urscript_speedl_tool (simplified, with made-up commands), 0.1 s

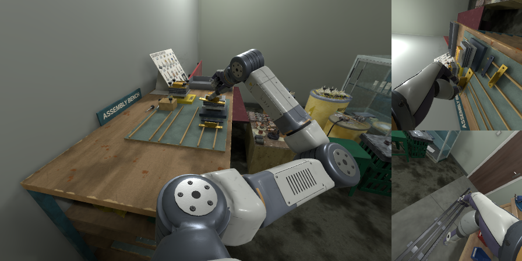R 570 280 -19, 0 100 0, 99 0 12, 96, tips 15 -12 123, 21 106 124, 4 106 125, -13 107 122, -28 104 102. L 62 224 632, -64 72 27, -32 7 -95, 0, tips 17 -40 124, 18 -54 126, 6 -45 63, -10 -43 56, -22 -42 51. Base. Head 83 31. Camera 390, 0 52 85, 100 0 0

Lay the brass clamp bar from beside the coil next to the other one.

right: speedl(in_tool([0.000, 0.000, 0.000, 0.00, 0.00, 0.00]), a=5)
right: rq_move(0)
right: set_thumb([0.000, 0.000, 0.000])
right: set_index([0.000, 0.000, 0.000])
right: set_middle([0.000, 0.000, 0.000])
right: set_ring([0.000, 0.000, 0.000])
right: set_little([0.000, 0.000, 0.000])
left: speedl(in_tool([0.136, 0.096, 0.127, -0.21, -0.06, -0.18]), a=5)
left: rq_move(255)
left: set_thumb([0.000, 0.000, 0.000])
left: set_index([0.000, 0.000, 0.000])
left: set_middle([0.000, 0.000, 0.000])
left: set_ring([0.000, 0.000, 0.000])
left: set_little([0.000, 0.000, 0.000])
set_base([0.000, 0.000, 0.00])
set_head([0.00, 0.00])
